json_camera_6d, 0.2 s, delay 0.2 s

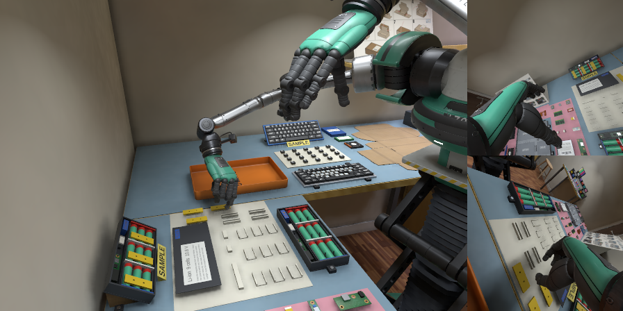R -33 136 867, -15 96 24, 67 27 -69, 17, tips 15 24 124, 15 69 125, 6 43 74, -10 40 66, -21 39 60. L 130 -81 467, 3 91 41, 90 -20 39, 96, tips 15 12 123, 21 -106 124, 4 -106 125, -13 -107 122, -28 -104 102. Base. Camera 531, -3 -91 -41
{"right": {"position": [-0.033, 0.136, 0.867], "rotation": [0.731, -0.054, 0.681, 0.666, 0.275, -0.693], "gripper": 0.017, "thumb": [0.015, 0.024, 0.124], "index": [0.015, 0.069, 0.125], "middle": [0.006, 0.043, 0.074], "ring": [-0.010, 0.040, 0.066], "little": [-0.021, 0.039, 0.060]}, "left": {"position": [0.130, -0.081, 0.467], "rotation": [-0.437, -0.360, 0.824, 0.899, -0.201, 0.389], "gripper": 0.096, "thumb": [0.015, 0.012, 0.123], "index": [0.021, -0.106, 0.124], "middle": [0.004, -0.106, 0.125], "ring": [-0.013, -0.107, 0.122], "little": [-0.028, -0.104, 0.102]}, "base": [0.000, 0.000, 0.000]}

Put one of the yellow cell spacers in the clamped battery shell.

{"right": {"position": [-0.127, 0.141, 0.879], "rotation": [0.906, 0.202, 0.371, 0.277, 0.377, -0.884], "gripper": 0.014, "thumb": [0.015, 0.026, 0.125], "index": [0.015, 0.067, 0.126], "middle": [0.006, 0.043, 0.074], "ring": [-0.010, 0.040, 0.066], "little": [-0.021, 0.040, 0.060]}, "left": {"position": [0.130, -0.080, 0.467], "rotation": [-0.437, -0.360, 0.824, 0.899, -0.201, 0.389], "gripper": 0.096, "thumb": [0.015, 0.012, 0.123], "index": [0.021, -0.106, 0.124], "middle": [0.004, -0.106, 0.125], "ring": [-0.013, -0.107, 0.122], "little": [-0.028, -0.104, 0.102]}, "base": [0.000, 0.000, 0.000]}
